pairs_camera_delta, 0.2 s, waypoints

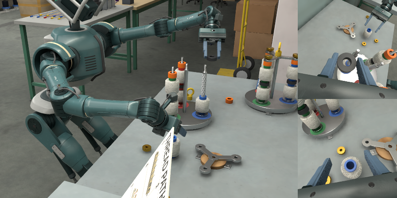R 84 108 1187, 41 35 84, 83 24 -50, 76. L 263 -182 1402, -7 92 -39, -100 -4 8, 43. Base. Camera 698, 0 -91 -41

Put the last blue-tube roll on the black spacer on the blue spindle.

R: position x=+0 y=+0 z=-1 rotation rx=-0.4 ry=+0.2 rz=+0.1 | L: position x=-25 y=+9 z=-31 rotation rx=-0.2 ry=+4.0 rz=+1.8 grip=-10 | base forward=+0 left=+0 turn_left=+0.0
